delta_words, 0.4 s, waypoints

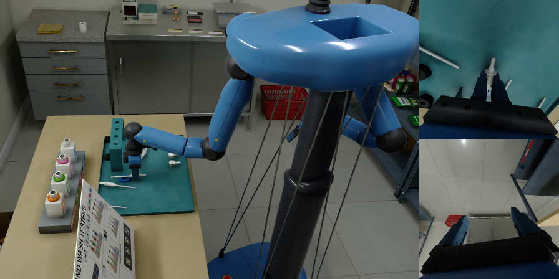R 479 1031 1510, -22 85 47, -90 0 -43, 94. L -237 1129 1295, -1 100 0, 19 0 -98, 15. Base. Camera 1160, 4 58 81, 100 -7 0

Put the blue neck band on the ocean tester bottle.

R right 0 L right 51 up 29 near 27 tipaway 1 ccw 19 tipright 3 close 15 B500500500
